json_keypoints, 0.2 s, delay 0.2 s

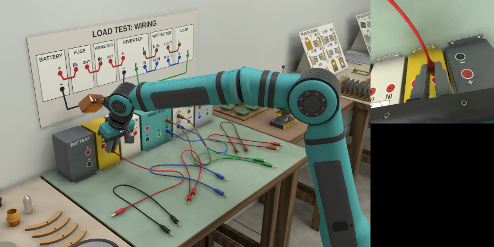R 866 31 97, 41 -13 -90, 30 95 0, 11. Camera 106 1005 742, 40 -82 -42, -90 -44 0
{"arm": {"points": [817.3, 46.4, 205.6, 861.7, 16.2, 97.2, 870.9, 45.5, 97.1]}}

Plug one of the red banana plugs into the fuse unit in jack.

{"arm": {"points": [826.6, 44.3, 206.0, 872.6, 19.2, 97.6, 878.6, 38.3, 97.6]}}
